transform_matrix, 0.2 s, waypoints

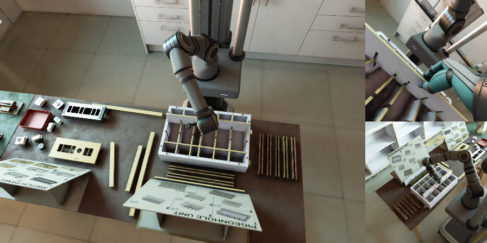R 373 49 140, -6 -2 -100, -100 1 6, 0, tips 13 33 104, 18 45 105, 4 46 104. Base. Camera 877 96 1079, -45 -15 -88, -17 98 -8
matrix: -0.013 -0.998 -0.060 0.373 -1.000 0.014 -0.018 0.049 0.018 0.060 -0.998 0.140; gripper: 0.000; thumb: 0.013 0.033 0.104; index: 0.018 0.045 0.105; middle: 0.004 0.046 0.104
base: 0.000 0.000 0.000

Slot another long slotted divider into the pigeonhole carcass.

matrix: -0.013 -0.998 -0.060 0.373 -1.000 0.014 -0.018 0.049 0.019 0.060 -0.998 0.123; thumb: 0.019 0.064 0.086; index: 0.016 0.022 0.092; middle: 0.004 0.034 0.098
